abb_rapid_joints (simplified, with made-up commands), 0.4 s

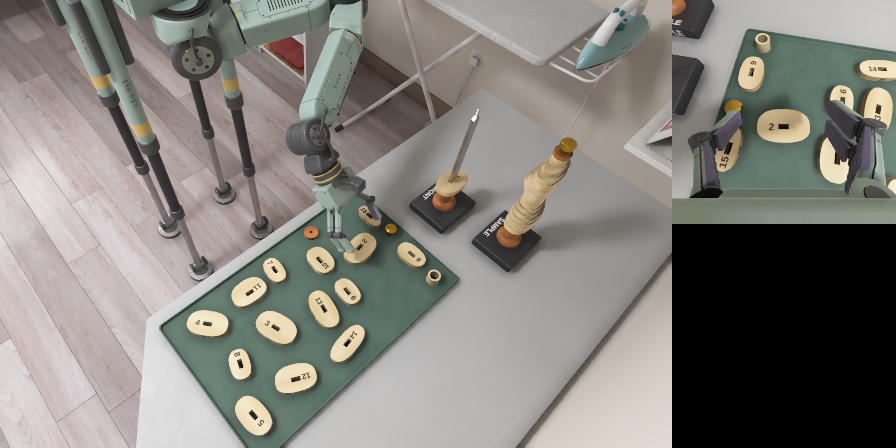R joints -71 101 103 133 133 63 -87, 728 62 78, 64 8 -76, 17 -99 3, 103. Torso joints 607. Base. Camera 1085 -377 937, -40 40 -83, 67 74 4
MoveAbsJ [-71.4,101.4,102.5,133.4,132.6,63.2,-87.5], v10, fine, tool0;
g_MoveTo 103.1;
Set_torso [607.3];
Set_base [0.0,0.0,0.0];

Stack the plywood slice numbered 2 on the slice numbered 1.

MoveAbsJ [-71.2,100.2,104.1,133.2,134.5,62.7,-87.4], v40, fine, tool0;
Set_base [-0.1,0.0,0.0];
